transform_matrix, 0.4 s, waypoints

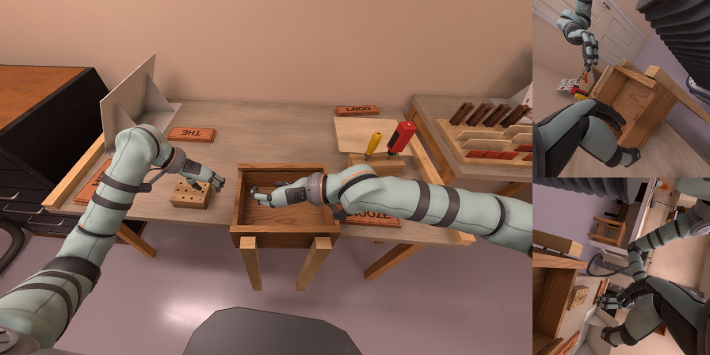R 421 52 967, 65 54 -54, -59 80 9, 44, tips 13 11 104, 18 68 105, 4 68 105. L 452 226 896, 17 2 -98, -9 100 0, 40, tips 13 -13 104, 18 -66 105, 3 -66 105. Base. Head 8 44. Camera 136 12 1368, 62 10 -78, 13 -99 -2
right matrix: -0.477 -0.592 0.650 0.421 -0.259 0.801 0.540 0.052 -0.840 0.090 -0.535 0.967; gripper: 0.044; thumb: 0.013 0.011 0.104; index: 0.018 0.068 0.105; middle: 0.004 0.068 0.105
left matrix: -0.981 -0.092 0.172 0.452 -0.090 0.996 0.019 0.226 -0.173 0.003 -0.985 0.896; gripper: 0.040; thumb: 0.013 -0.013 0.104; index: 0.018 -0.066 0.105; middle: 0.003 -0.066 0.105
base: 0.000 0.000 0.000
head: 0.136 0.775

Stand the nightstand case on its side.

right matrix: -0.784 -0.368 0.501 0.455 -0.248 0.924 0.290 -0.033 -0.570 0.103 -0.815 0.919; gripper: 0.043; thumb: 0.013 0.012 0.104; index: 0.018 0.066 0.105; middle: 0.004 0.067 0.105
left matrix: -0.979 -0.101 0.178 0.459 -0.099 0.995 0.022 0.188 -0.180 0.003 -0.984 0.869; gripper: 0.041; thumb: 0.013 -0.012 0.104; index: 0.017 -0.066 0.105; middle: 0.003 -0.066 0.106
